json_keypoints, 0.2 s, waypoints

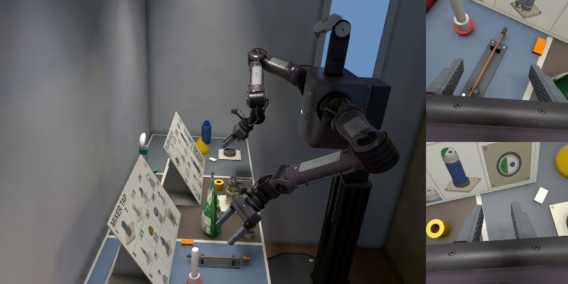R 443 -180 158, 66 -8 -75, -14 -99 -1, 38. L 445 415 108, 66 26 -70, 37 -93 0, 90. Base. Camera 501 1371 860, 0 -91 -41, -100 -2 4
{"right": {"points": [363.4, -169.8, 247.2, 446.6, -151.2, 157.9, 438.8, -208.5, 157.4]}, "left": {"points": [365.7, 383.5, 192.2, 465.4, 363.9, 107.7, 424.2, 466.4, 107.7]}, "base": [0.0, 0.0, 0.000]}

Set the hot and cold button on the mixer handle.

{"right": {"points": [361.9, -198.6, 238.7, 446.2, -193.0, 148.7, 429.5, -248.4, 148.2]}, "base": [0.2, -0.2, 0.000]}
